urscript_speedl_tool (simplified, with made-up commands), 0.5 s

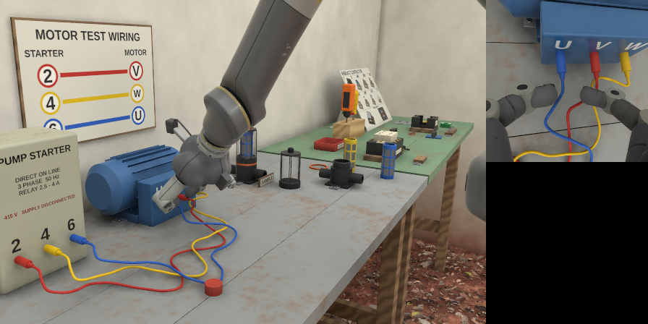R -127 306 885, -41 75 51, 63 -17 76, 25, tips 0 -23 157, 30 124 157, 0 25 160, -30 125 157. Base. Camera 372, 0 25 97, 100 -1 0

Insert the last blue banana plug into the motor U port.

speedl(in_tool([0.028, 0.051, -0.200, 0.18, 0.10, -0.01]), a=5)
rq_move(116)
set_thumb([0.000, -0.050, 0.034])
set_index([0.000, 0.000, 0.000])
set_middle([0.000, 0.051, 0.037])
set_ring([0.000, 0.000, 0.000])
set_base([0.000, 0.000, 0.000])
